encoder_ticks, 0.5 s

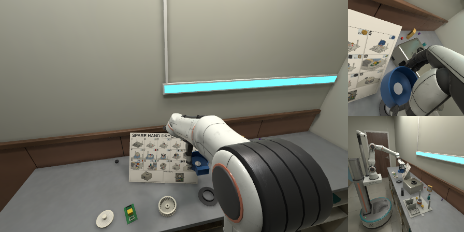R joints 0 4 112 -62 69 61, 557 -127 214, -13 -7 -99, 47 -88 0, 101, tips 23 7 176, 34 129 178, 9 129 178, -14 61 79, -31 59 72. Torso joints 541. Base. Camera 30 136 776, 86 -21 -47, -24 -97 0
2052,2090,3327,1342,2837,2744,101,23,7,176,34,129,178,9,129,178,-14,61,79,-31,59,72,541,0,0,2048

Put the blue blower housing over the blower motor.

2053,2090,3327,1344,2837,2742,87,25,40,174,32,112,179,9,112,176,-15,61,79,-31,59,72,541,-4,-141,2049
